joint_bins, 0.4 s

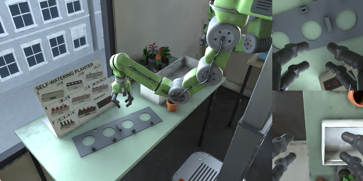R joints 35 -17 69 65 110 159 -15, 406 -425 1030, 0 0 -100, -1 100 0, 76, tips 18 -46 147, 18 46 147, -18 46 147, -18 -46 147. L joints 24 5 21 90 113 156 -37, 458 366 959, 0 0 -100, 58 81 0, 28, tips 18 22 147, 18 -22 147, -18 -22 147, -18 22 147. Torso joints 827. Base. Camera -213 981 1744, 54 -58 -61, -73 -68 0

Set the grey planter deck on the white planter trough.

128 128 128 128 128 128 128 154 128 128 128 128 128 128 128 128 128 128 128 128 149 138 97 135 159 90 190 56 128 128 128 128 128 128 128 128 128 128 128 128 128 128 128 128
